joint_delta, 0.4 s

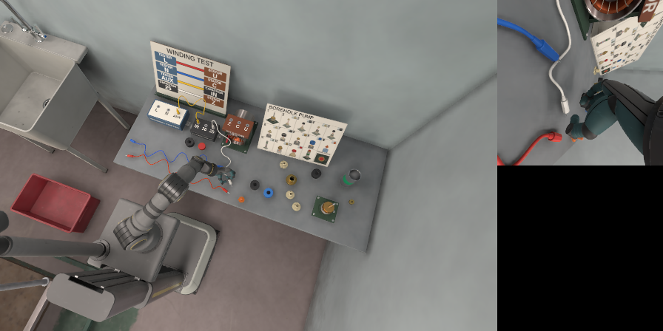R joints 33 55 23 104 76 -61 -88, 444 -237 32, -41 -49 -77, 76 -65 0, 14, tips 14 21 91, 14 58 92, 5 37 62. Torso joints 595. Base. Camera 127 -429 1416, 30 9 -95, 34 -94 2

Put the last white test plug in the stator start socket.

R488553475474448518530501t500500500i500500500m500500500 B500500500
